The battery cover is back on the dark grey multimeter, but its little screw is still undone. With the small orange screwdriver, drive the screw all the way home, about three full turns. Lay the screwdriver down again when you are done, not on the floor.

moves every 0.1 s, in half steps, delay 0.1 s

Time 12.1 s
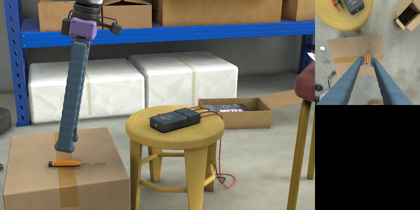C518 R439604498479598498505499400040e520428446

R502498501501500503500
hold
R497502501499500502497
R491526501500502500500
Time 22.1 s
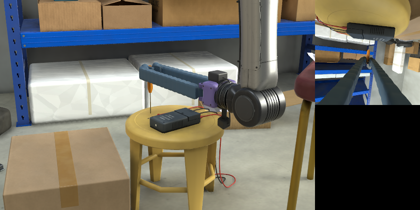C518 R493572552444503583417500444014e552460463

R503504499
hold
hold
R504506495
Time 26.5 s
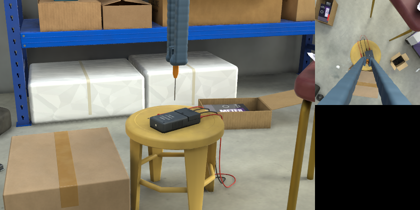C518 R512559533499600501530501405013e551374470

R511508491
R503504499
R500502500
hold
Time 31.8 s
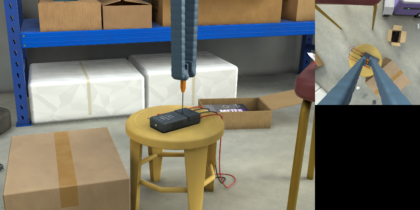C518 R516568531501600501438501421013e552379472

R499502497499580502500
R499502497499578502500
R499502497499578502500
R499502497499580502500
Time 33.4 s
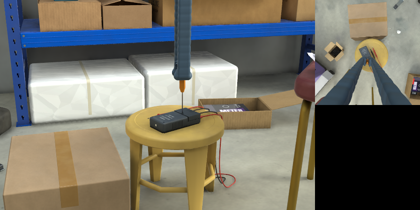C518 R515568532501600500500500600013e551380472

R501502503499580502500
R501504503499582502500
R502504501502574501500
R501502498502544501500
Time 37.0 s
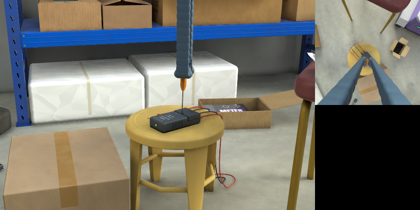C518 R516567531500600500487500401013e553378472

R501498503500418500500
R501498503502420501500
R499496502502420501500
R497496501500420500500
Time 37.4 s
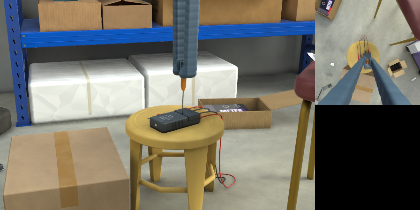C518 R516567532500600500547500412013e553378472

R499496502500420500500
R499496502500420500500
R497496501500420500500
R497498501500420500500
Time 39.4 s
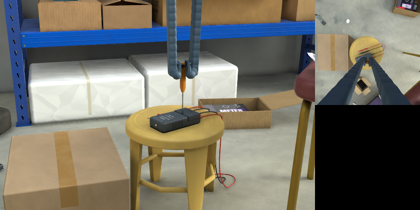C518 R515568533500600500600500510013e552380472

R503504497502582501500
R503504497502582501500
R503504497499582502500
R503502497499582502500
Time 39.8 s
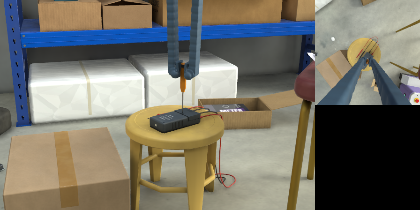C518 R516568533500600501587500450013e552380472

R502504494499582502500
R502504494500582500500
R501504496500582500500
R499504496499582502500
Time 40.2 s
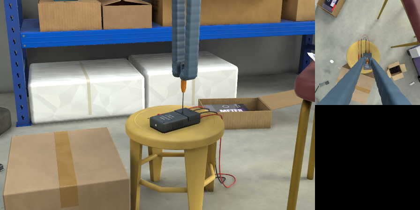C518 R517568532500600501541500409013e552379472

R499502496499582502500
R499502496499582502500
R499504496499580502500
R499504496499578502500
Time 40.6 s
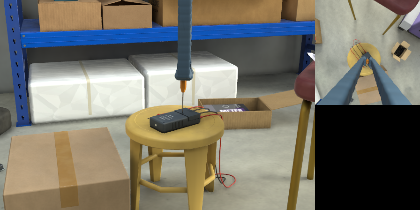C518 R516568532500600501480501402013e552379472

R499504496499580502500
R499504496499580502500
R499502496499578502500
R497502497497580501500
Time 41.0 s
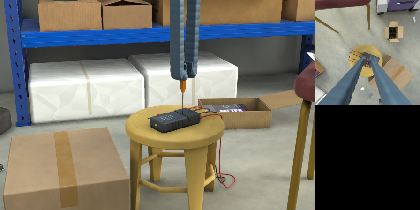C518 R516569531500600501429501430013e552379472

R497504497497580501500
R497504497499578502500
R499504497501580503500
R499504497499582502500
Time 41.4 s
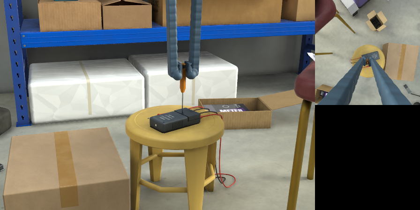C518 R515569531501600500402501483013e551380472

R498504499499582502500
R496504499499582502500
R498504499501582503500
R498504499501582503500
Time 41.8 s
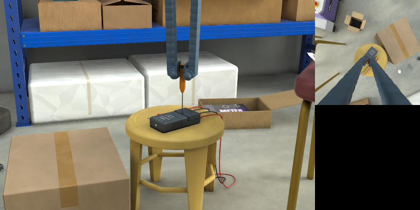C518 R515569531501600500410501543013e551380472

R498502499501582503500
R497502501499582502500
R499504502499582502500
R499504502501582503500
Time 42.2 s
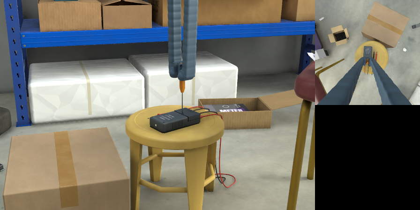C518 R515569531501600500452501588013e551381472

R500502500501582503500
R500502500502582501500
R502504501502582501500
R502504501501582503500
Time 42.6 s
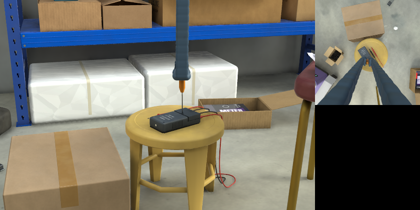C518 R514569532501600500512500599013e551381472

R503502503499582502500
R502502501499578502500
R503502499502550501500
R501502498502518501500
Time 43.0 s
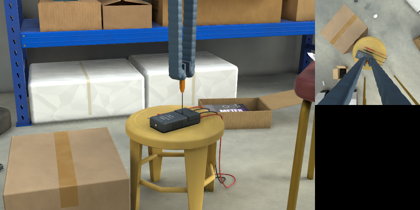C518 R515569533500600499567500574013e552381473

hold
hold
R501492498
R501484498500496500500
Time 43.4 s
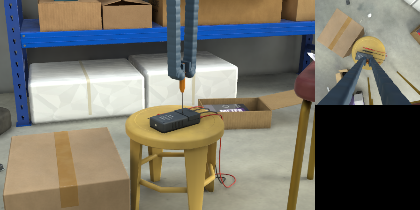C518 R515569533500600500572500569013e552381472

R501486498500468500500
R499492497500436500500
R499496497498422499500
R499496497498420499500
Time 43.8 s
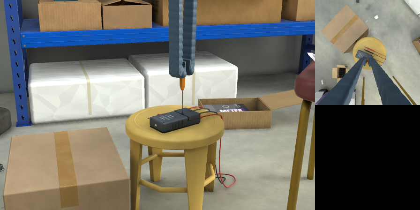C518 R515567532500600501553500585013e552379472

R499498497500420500500
R499498496499420502500
R499496496499420502500
R501496496500418500500
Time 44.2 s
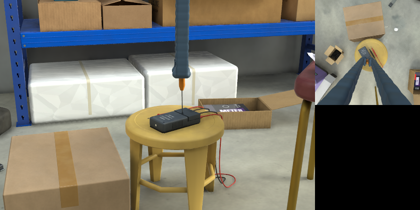C518 R514567532500600500494500600013e551379472

R501496496500420500500
R501496496500420500500
R501496496500420500500
R503496497500420500500
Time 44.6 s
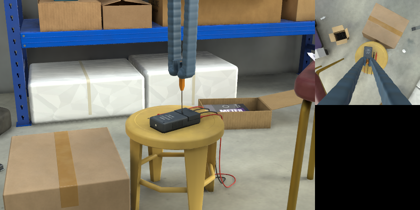C518 R514567531500600500437500577013e551378472

R503496497500420500500
R503496497500420500500
R504496499500420500500
R504496499500420500500
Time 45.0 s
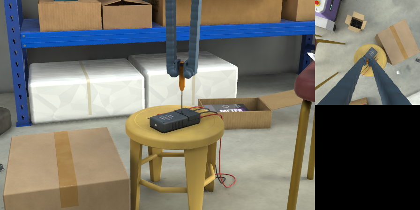C518 R515567530500600500403500526013e552378472

R504496499500420500500
R504496501500420500500
R504496501500422500500
R502498501501422498500
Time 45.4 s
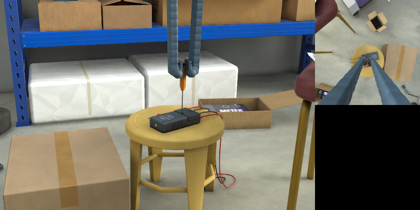C518 R516567530500600500406500465013e552378472

R504496501501420498500
R504496501500420500500
R504496501500422500500
R504498501500422500500
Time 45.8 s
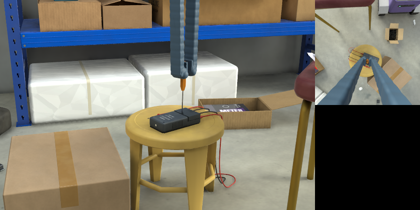C518 R516567531500600500443500418013e552378472

R504498501500424500500
R503496503500422500500
R501496503500422500500
R501496503500422500500
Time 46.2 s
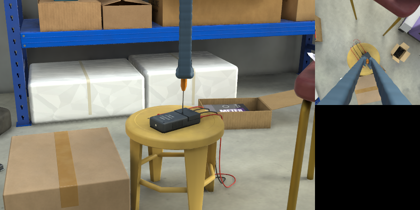C518 R517567531500600500500500400013e552378472

R501498503500420500500
R499496502499420502500
R499496502499420502500
R499496504502420501500
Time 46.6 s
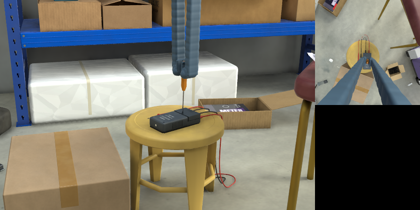C518 R517567532500600500557499418013e553379472

R497498503502420501500
R497498501500420500500
R499496502500420500500
R497496501500420500500
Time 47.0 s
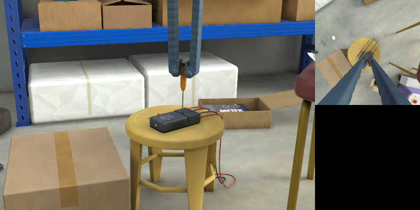C518 R516567533500600500594500467013e552379472

R497496501500418500500
R498498499500422500500
R498498499499452502500
R500500500499484502500
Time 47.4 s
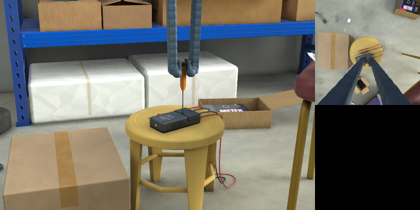C518 R516567533500600500596499528013e552380472

R502502501
R500504500
R500502500
R501502498
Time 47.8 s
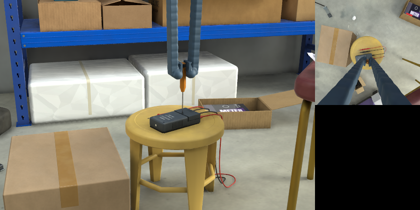C518 R515569533500600500594500534013e552381473

R501504498
hold
hold
R503504499500534500500
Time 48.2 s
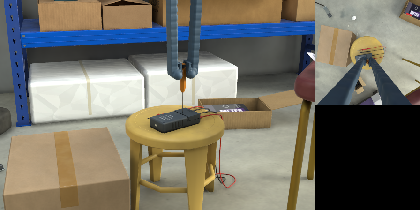C518 R515569533500600500594500534013e552381473

R504504499500568500500
R505504498500580500500
R505504498502582501500
R503504497500582500500
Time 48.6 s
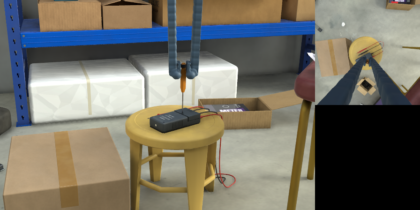C518 R516569533500600500600500495013e553381473

R503504497500582500500
R504504495500582500500
R502504494500582500500
R502504494500582500500
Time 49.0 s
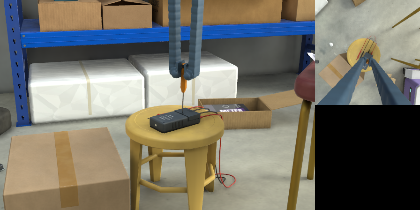C518 R517569533500600500578500437013e553380473

R502504494500582500500
R502504494500582500500
R499504496497580501500
R500504494499580502500
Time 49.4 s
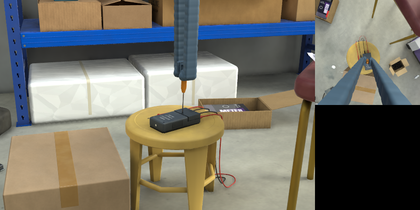C518 R517569532500600501527501404013e552379472

R500504494499580502500
R500504494499578502500
R499504496497578501500
R499504496499578502500
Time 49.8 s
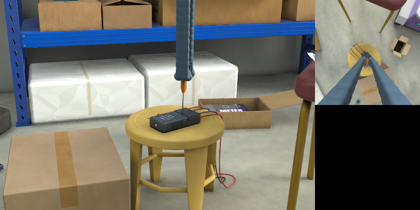C518 R517569531500600501467501406013e552379472

R498504495497580501500
R498504495499580502500
R498504495499580502500
R497504497499578502500
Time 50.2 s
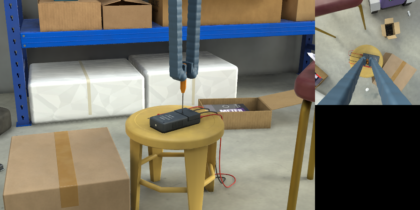C518 R516569531501600501419501441013e552379472

R496504499497580501500
R496504499499580502500
R497504497501582503500
R496504499501582503500
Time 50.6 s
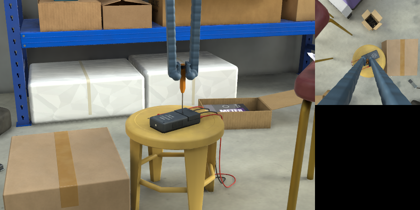C518 R515569531501600500400501497013e551380472

R497504501499582504500
R497504501499580504500
R497504501501582503500
R497504501502582501500
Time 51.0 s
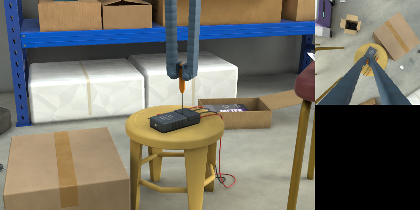C518 R515569531501600499417501555013e551381472

R499504502501582503500
R499504502501582503500
R499504502501584503500
R501504503502582501500
